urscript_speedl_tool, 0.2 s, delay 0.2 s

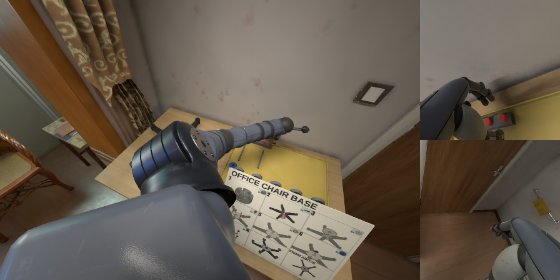R 490 237 -245, 0 100 0, 95 0 32, 96, tips 15 -12 123, 21 106 124, 4 106 125, -13 107 122, -28 104 102. L 355 655 598, 0 100 0, -18 0 -98, 51, tips 15 -14 124, 24 -80 126, 7 -80 126, -10 -40 66, -21 -39 60. Base. Head 72 48. Camera 735, 0 74 67, 100 0 0

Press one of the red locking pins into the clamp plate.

speedl(in_tool([0.000, 0.000, 0.000, 0.00, 0.00, 0.00]), a=5) # right
rq_move(0) # right
set_thumb([0.000, 0.000, 0.000]) # right
set_index([0.000, 0.000, 0.000]) # right
set_middle([0.000, 0.000, 0.000]) # right
set_ring([0.000, 0.000, 0.000]) # right
set_little([0.000, 0.000, 0.000]) # right
speedl(in_tool([0.003, -0.003, 0.040, -0.01, 0.01, 0.00]), a=5) # left
rq_move(149) # left
set_thumb([0.000, -0.028, 0.000]) # left
set_index([0.000, 0.030, 0.000]) # left
set_middle([0.000, 0.032, 0.000]) # left
set_ring([0.000, 0.000, 0.000]) # left
set_little([0.000, 0.000, 0.000]) # left
set_base([0.000, 0.000, 0.00])
set_head([0.00, 0.00])
